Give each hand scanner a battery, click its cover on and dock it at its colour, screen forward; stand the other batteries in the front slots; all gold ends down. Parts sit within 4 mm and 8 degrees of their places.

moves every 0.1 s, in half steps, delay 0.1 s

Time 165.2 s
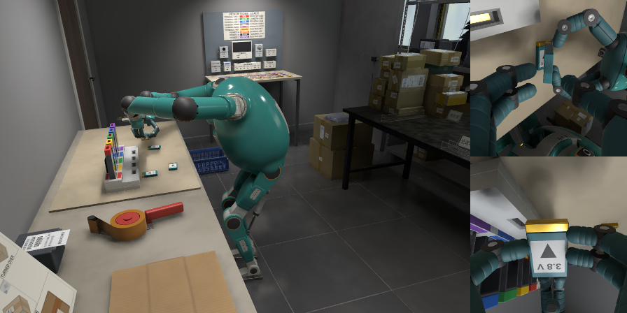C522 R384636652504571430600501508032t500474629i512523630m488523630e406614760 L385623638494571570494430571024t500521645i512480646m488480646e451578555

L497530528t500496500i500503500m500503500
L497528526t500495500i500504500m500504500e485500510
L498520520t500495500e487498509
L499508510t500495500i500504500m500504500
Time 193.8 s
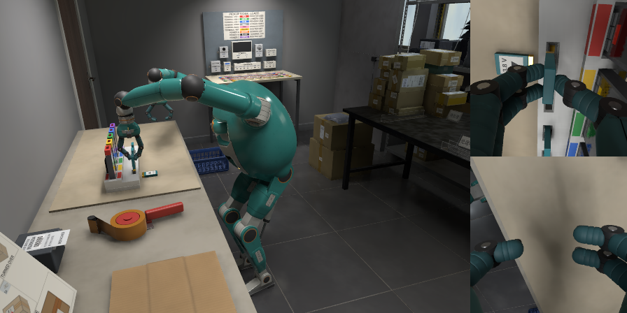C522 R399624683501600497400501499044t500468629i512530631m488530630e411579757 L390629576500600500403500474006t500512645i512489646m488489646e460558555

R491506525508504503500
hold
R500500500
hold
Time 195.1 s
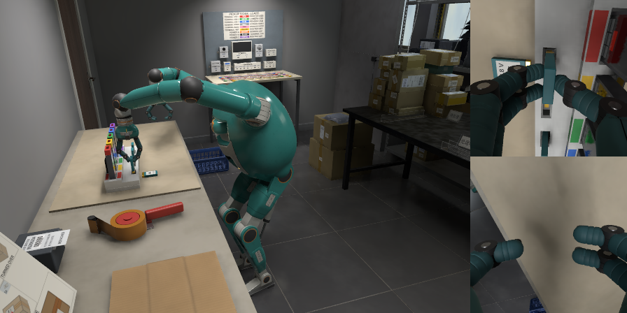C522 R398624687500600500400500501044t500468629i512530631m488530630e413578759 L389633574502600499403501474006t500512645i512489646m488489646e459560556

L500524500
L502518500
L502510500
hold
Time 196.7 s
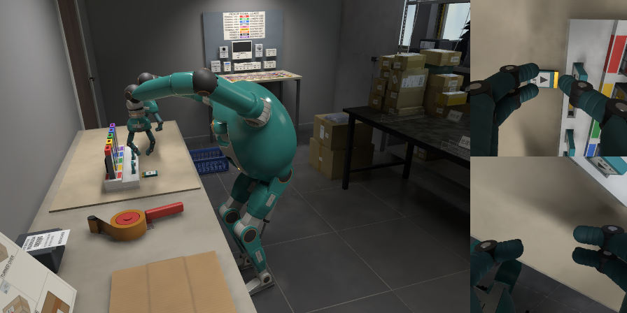C522 R399623625500600501428499570044t500468629i512530631m488530630e389578700 L412620567501600499402500478023t500520645i512481646m488481646e478550543

R503550378498548500500 L618492467
R503564384498548500500 L620498467500506498500
R500570385498548500500 L620500467502506498500
R502570392498544500500 L619504465502506500500
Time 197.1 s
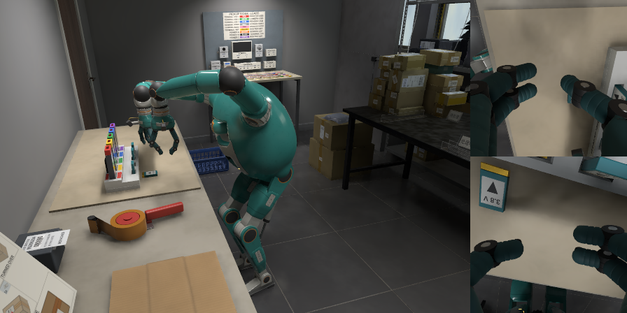C522 R399634603500600501453499589044t500468629i512530631m488530630e392584675 L435620561500600499402500482024t500521645i512480646m488481646e502550531

R503564402496540502500 L617506464500506500500
R500550426496530502500 L610512470500506498500e609556464
R499534454498520500500 L596514472500504498500
R498516478498510500500 L569514477500502500500
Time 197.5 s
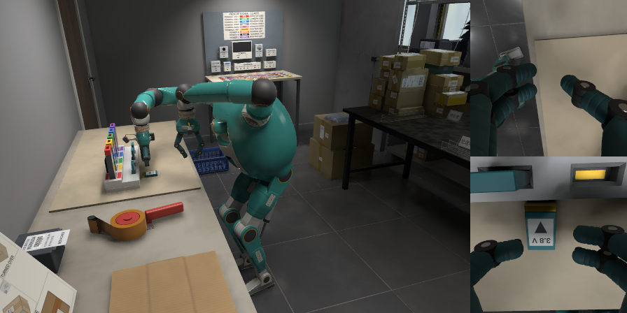C522 R400645586500600501475499597044t500468629i512530631m488530630e399589660 L459622554500600500401500486024t500521645i512480646m488480646e526561523

L543510489500502500500
L521504496500502498500
hold
hold
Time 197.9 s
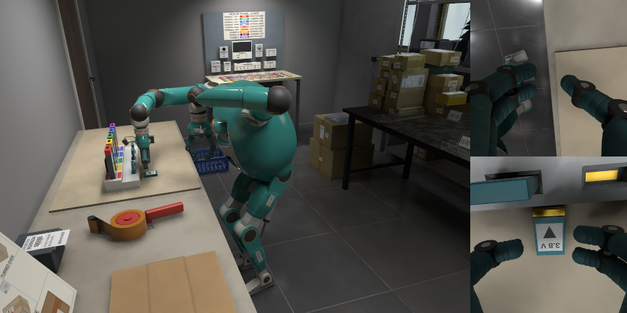C522 R400646585500600500476500597044t500468629i512530631m488530630e399589659 L465623552500600500401500487024t500521645i512480646m488480646e533564522

hold
R498510502500502500500
R496522502
R498534502
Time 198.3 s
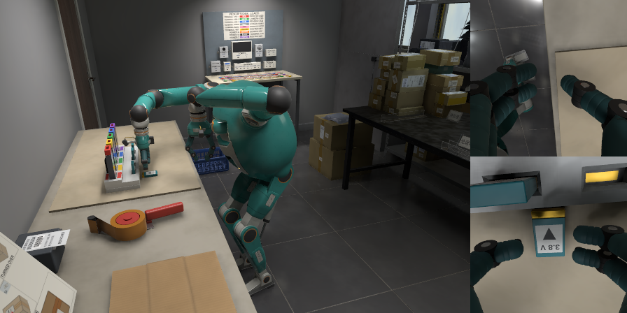C522 R399648585500600500477500597044t500468629i512530631m488530630e399591660 L464623552500600500401500487024t500521645i512480646m488480646e533564522

R500538500
R500534500
R500524500t500506500i500496500m500496500
R500514500t500507500i500495500m500495500
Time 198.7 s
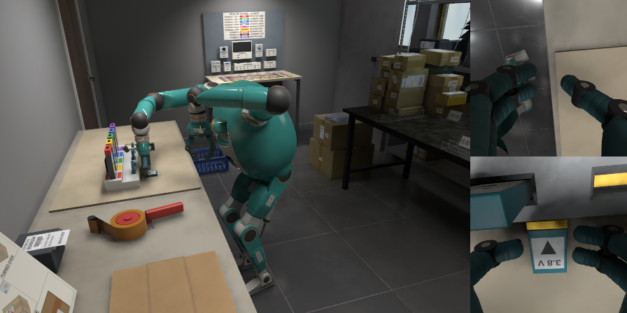C522 R399655585500600500477500597043t500469629i512529631m488529630e399594660 L464623552500600500401500487024t500521645i512480646m488480646e533564522

R500508500i500495500
Ri500495500m500495500
Rt500499500i500495500m500495500
Ri500499500m500499500
Rt500501499i500498499m500499499
Ri500499499
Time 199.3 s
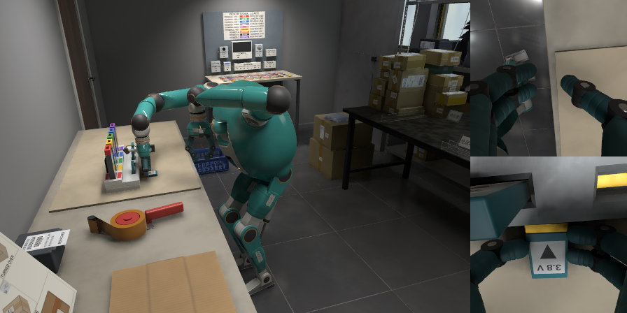C522 R399656585500600500477500597033t500474629i512524630m488524630e399595660 L464623552500600500401500487024t500521645i512480646m488480646e533564522

Rt500504499i500497499m500497499
R500498500
R502490500498504498500 L493494505506510503500
R504478502496510496500 L483488512511522507500
R512460503487526491500t500504498i500497499m500497499 L465484522521538514500
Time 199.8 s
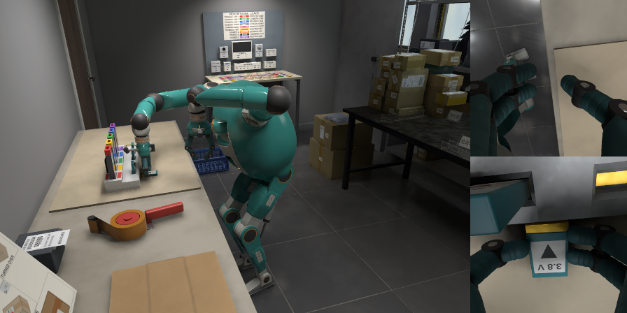C522 R399654586501600499481501598033t500474629i512524631m488524630e398594661 L463622553498600504400498495024t500521645i512480646m488480646e533564522

R521444506476546483500t500505498i500496499m500496499 L452482533528554521500
R529436511469568472500 L439486542533568532500
R539436514466582460500 L431492547534574540500
R549448513465586450500 L426498550531574548500
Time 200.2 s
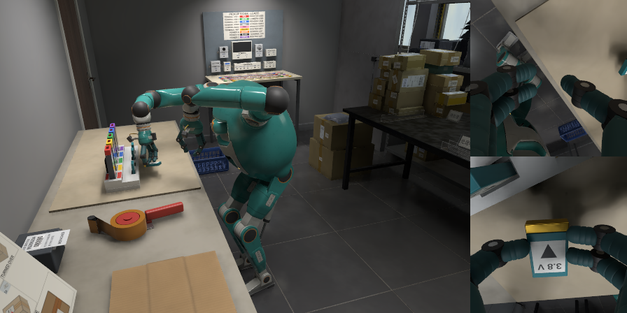C522 R407639587515594470537523590032t500474630i512524631m488523631e392593675 L448619564483592535415468543024t500521645i512480646m488480646e530564522

R557462516468584442500 L426504550528572553500e470502497
R563484517475576437500e485542583 L432510547524564555500
R563500517479566437500 L441512540518552552500
R551506512483548450500 L459512528514536542500
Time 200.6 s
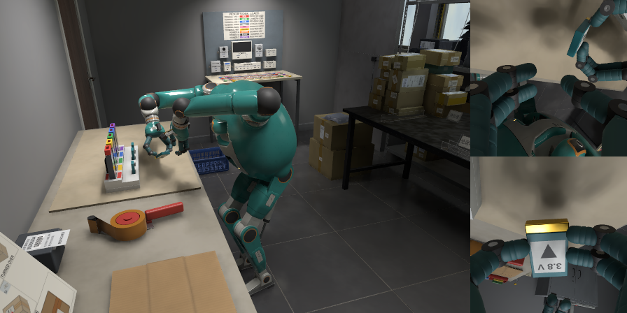C522 R421636590527576441585510552032t500474630i512524631m488523631e388602694 L434620574471576559458435563024t500521645i512480646m488480646e523565521

R533508508492528465500 L476512517509522527500
R516502502496514481500 L489504509504510515500
R504500500499504494500
L500500500
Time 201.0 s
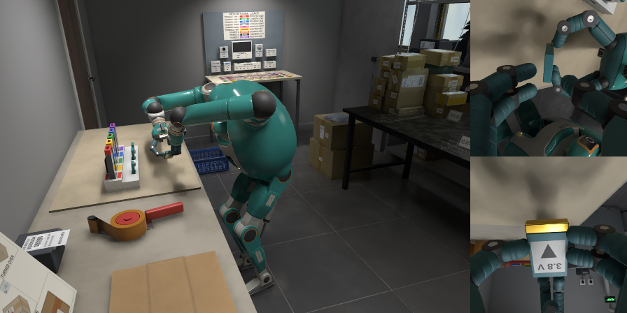C522 R424637590530571436590501544032t500474630i512524631m488523631e388607698 L431621576469571563469430564024t500521645i512480646m488480646e521567520

hold
hold
L502502500500500502500
L502504502498500504500
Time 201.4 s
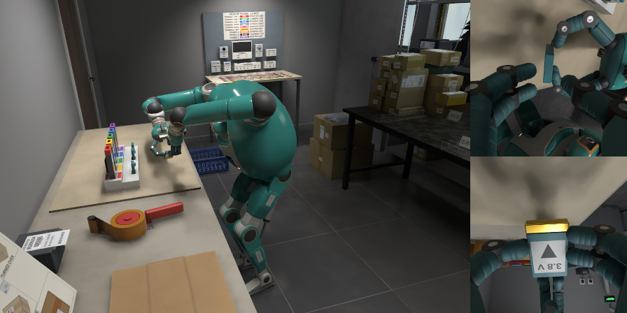C522 R424637590530571437590501544032t500474630i512524631m488523631e388607698 L431621576468571563469429564024t500521645i512480646m488480646e521567520

L499508506497500506500
L495516511499500506500
L492526519
L487530525t500496500i500504500m500503500
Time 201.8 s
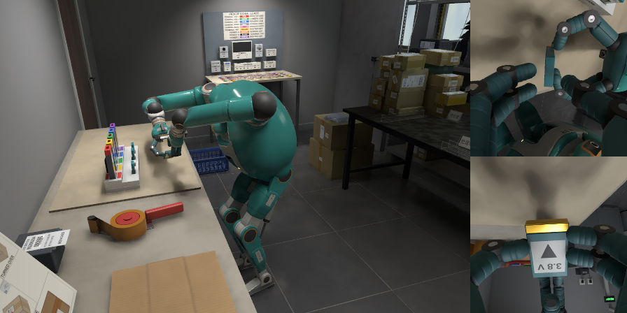C522 R424637590530571437590501544032t500474630i512524631m488523631e388607698 L430626579466570562471429564024t500521645i512480646m488481646e520568520

L487526525t500495500m500504500
L492518517i500504500
R500500500 L495510510t500495500i500505500m500504500
Lt500495500m500504500
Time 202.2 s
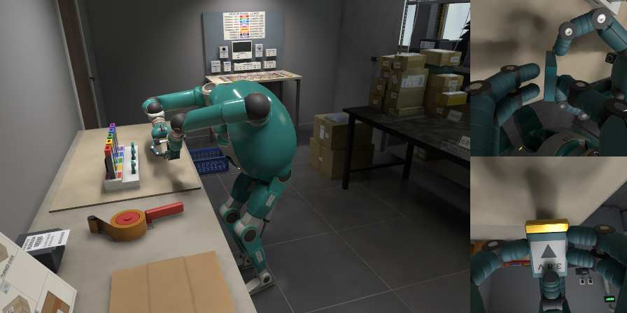C522 R424637590530571437590501544032t500474630i512524631m488523631e388607698 L428629582466570562471429564015t500516645i512484646m488484646e515568520

Li500505500m500504500
Lt500501500i500505500m500504500
Li500505500m500504500
Lt500496498i500502499m500501499
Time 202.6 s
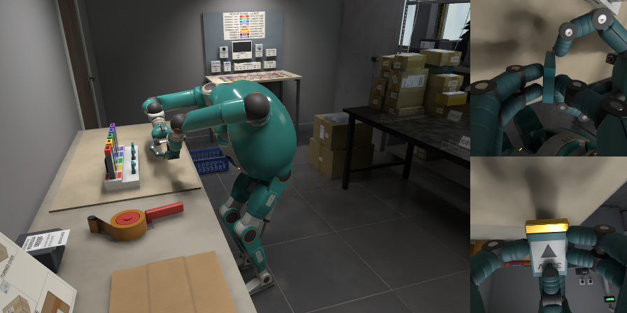C522 R424637590530571437590501544032t500474630i512523631m488523631e388607698 L428629582466570562471429564010t500515646i512489647m488488647e515568520

Lt500489496i500505497m500505497
Rt500502500i500499500m500499500 Lt500484494i500509496m500509496
R500500502t500499500i500501500m500501500 Lt500484493i500512495m500511495
R497496506t500497500i500502500m500502500
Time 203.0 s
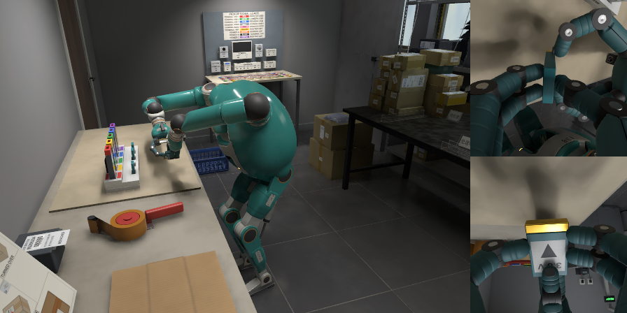C522 R424637590530571437590501544033t500474630i512524631m488524631e388607698 L428629582466570562471429564006t500512645i512489646m488488646e515568520

R495488510t500496500i500504500m500504500 L498498500
R490478521t500495500i500506500m500506500 L487494505497492490500
R484466532 L475488511495480475500
R478460550504502500500t500498500 L456484519490462461500
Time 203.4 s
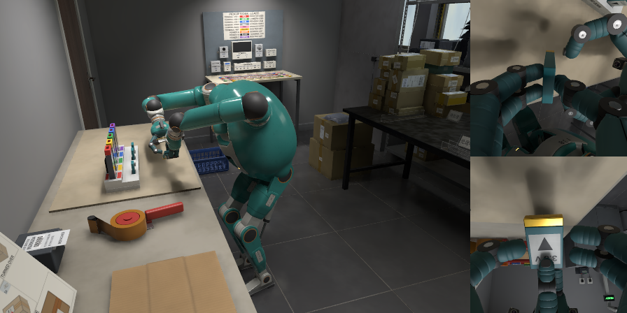C522 R422632594530571437590501544042t500469630i512529631m488529631e388604703 L425628583468574559461433563006t500512645i512489646m488488646e511566521

R477456562510504501500 L439484524488448448500
R473458580518508502500 L424486530482436444500e379420577
R471464597524510501500 L416492533478424441500e365416608
R470472611530514501500 L410496534472414445500
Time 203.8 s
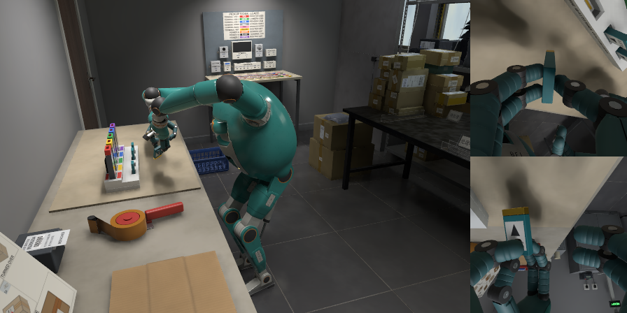C522 R416623612526579444592497539044t500468630i512530631m488530631e388595715 L410626589480591536415466540006t500512645i512489646m488489646e486550537

R471480620534516504500e522442579 L408500536467410452500e366462640
R470490624534516506500e528448579 L410510532466416462500e378496638
R469498621534516506500e532458578 L415518525469428472500
R469502621534518506500e536464574 L430518514478448483500
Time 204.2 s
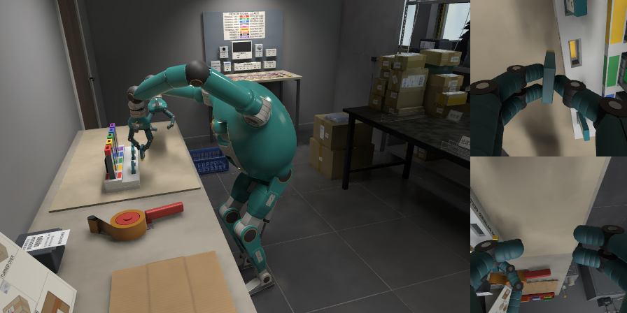C522 R410621638518591462596492526044t500468630i512530631m488530631e394584733 L392628594497600506401498486006t500512645i512489646m488489646e460548566

R468498623533520508500 L451512507489472493500
R470502624533520510500 L476508499496490498500
R471506622533518510500 L492502497498498502500
R471510616531518509500 L498500500
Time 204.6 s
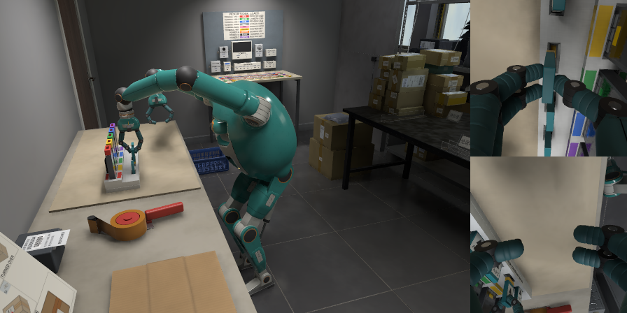C522 R403621669507599485600494508044t500468630i512530631m488530631e404578749 L385629595500600500404500473006t500512645i512489646m488489646e454552574

R472514608527518511500
R479516586523514509500
R486512559515508506500
R491508531510504503500
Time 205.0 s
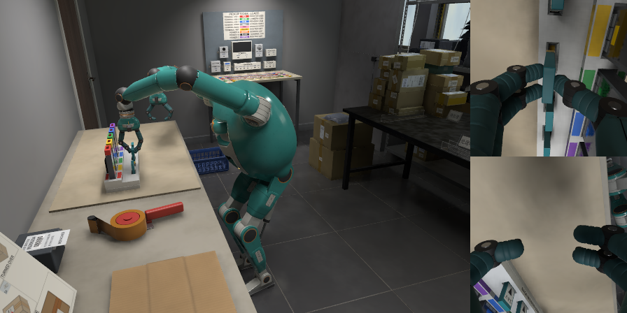C522 R399624686501600499600499499044t500468630i512530631m488530631e414574758 L385629595500600500404500474006t500512645i512489646m488489646e454552574

R497504512504502502500
hold
hold
L498500498500498498500
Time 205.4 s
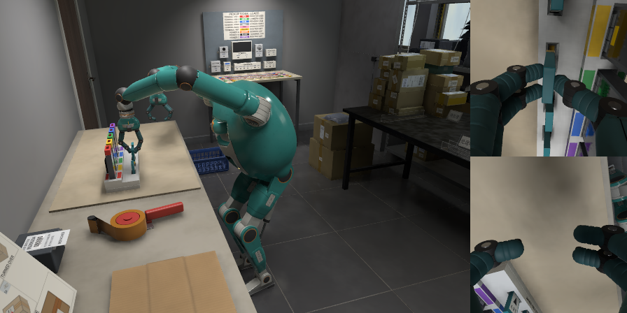C522 R398624687500600500600500498044t500468630i512530631m488530631e415574759 L385629595500600500404500473006t500512645i512489646m488489646e454552574

L497500494500496498500
L495502493498496498500
L494504495498496498500
L498518498
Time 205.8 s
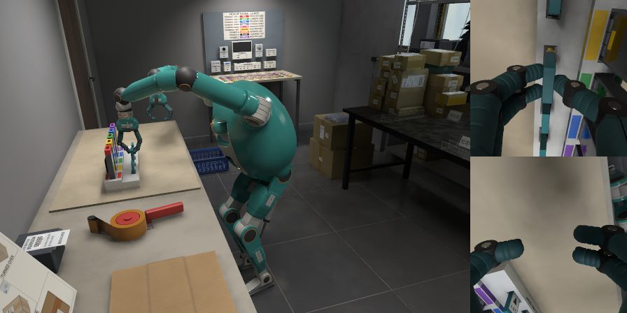C522 R398624687500600500600500498044t500468630i512530631m488530631e414574759 L384630594502600499404501471006t500512645i512489646m488489646e453554575

L500530498
L500532498
L500526500
L500516500
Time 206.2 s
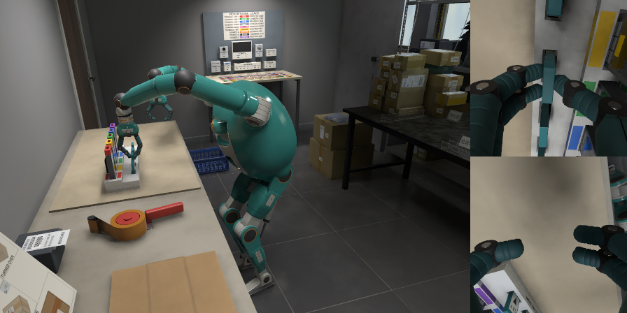C522 R398624687500600500600500498044t500468630i512530631m488530631e414574759 L384636594502600499404501471006t500512645i512489646m488489646e452556574

hold
L500500500
hold
Lt500489495i500509496m500508497
Lt500496499i500503499m500503499
L500496500t500501500i500499500m500499500
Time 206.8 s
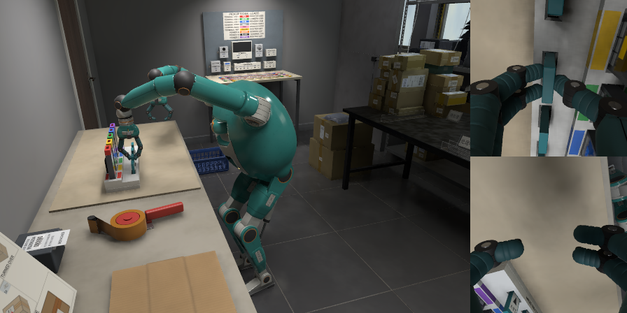C522 R398624687500600500600500498044t500468630i512530631m488530631e414574759 L384637594502600499404501471006t500512645i512489646m488488646e451557574

L500492500t500502500i500498500m500498500
L500486500t500503500i500497500m500497500
L500474500t500504500i500496500m500496500
L500462500m500497500
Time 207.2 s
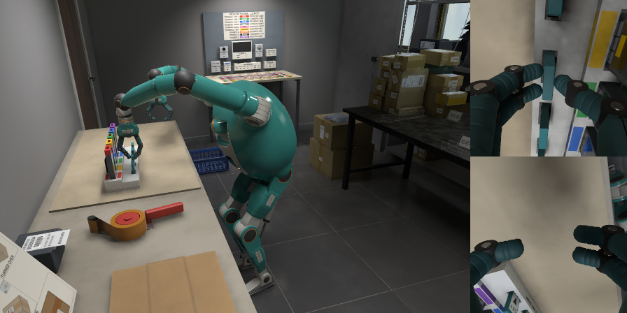C522 R398624687500600500600500498044t500468630i512530631m488530631e414574759 L384632594501600499404501471014t500516645i512485647m488484646e452555574

L500452500t500503500i500497500
L502446500m500499500
L516442498m500499500
L539442496t500504500i500496500m500495500
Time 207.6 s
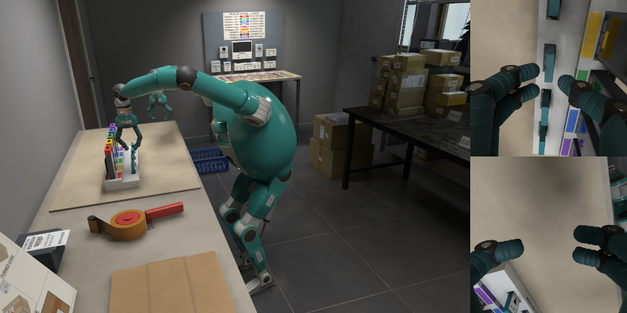C522 R398624687500600500600500498044t500468630i512530631m488530631e414574759 L385622594501600499404501471018t500518645i512483647m488483646e455550574

L567446493500500498500t500513500i500488500m500487500e553452456
L590456490t500520500i500480500m500480501e569454435
L598474489t500522500i500478500m500478501e570468427
L594492490e564486429
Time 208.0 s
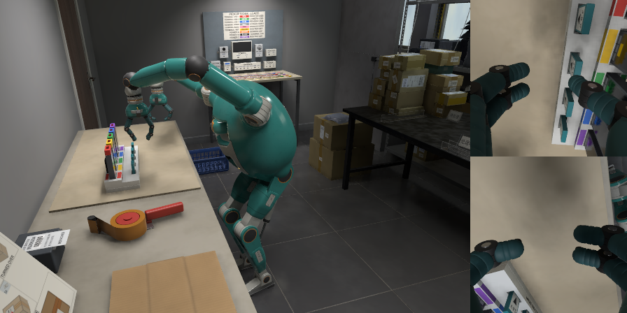C522 R398624687500600500600500498044t500468630i512530631m488530631e415574759 L403613592502600499404501471053t500536646i512466647m488466647e469541562

L571502492e545502442
L545506495
L520506498
hold
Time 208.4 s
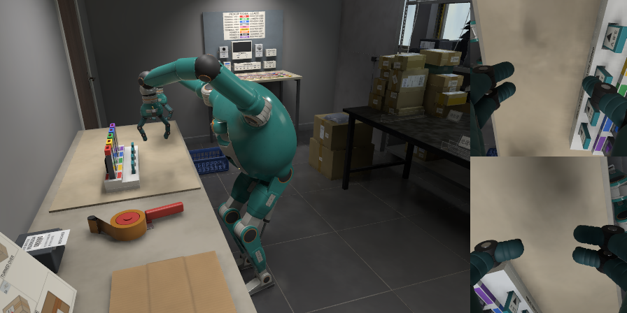C522 R398624687500600500600500498044t500468630i512530631m488530631e415574759 L414614590502600499404502471069t500544645i512458647m488457647e475541554

hold
hold
hold
hold
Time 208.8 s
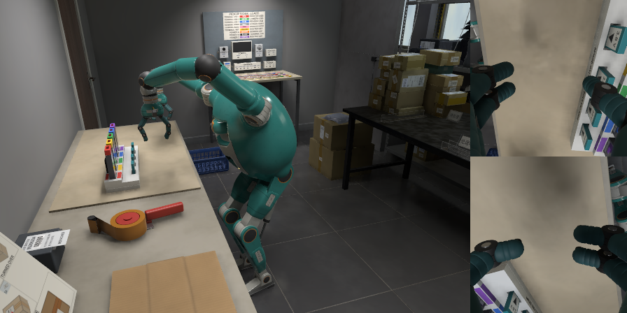C522 R398624687500600500600500498044t500468630i512530631m488530631e414574759 L414614590502600499404502471069t500544645i512458647m488457647e475541554

hold
hold
hold
hold
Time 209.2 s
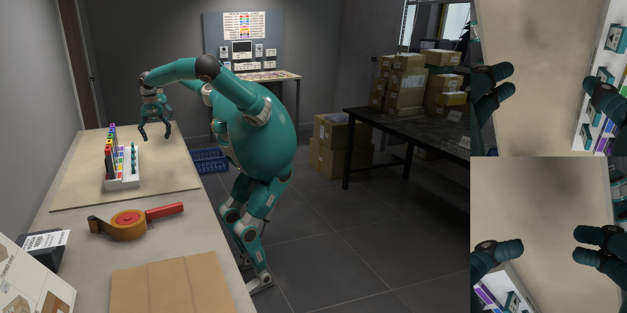C522 R398624687500600500600500498044t500468630i512530631m488530631e414574759 L414614590502600499404502471069t500544645i512458647m488457647e475541554

hold
hold
hold
hold
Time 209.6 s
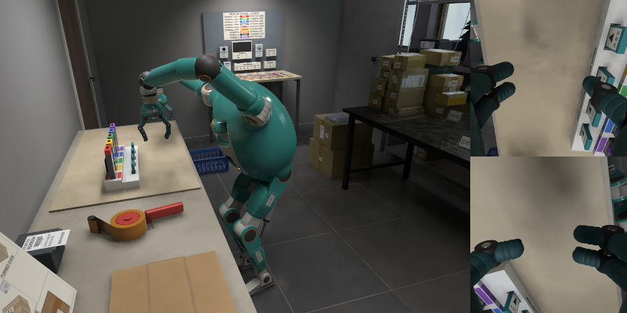C522 R398624687500600500600500498044t500468630i512530631m488530631e414574759 L414614590502600499404502471069t500544645i512458647m488457647e475541554

done
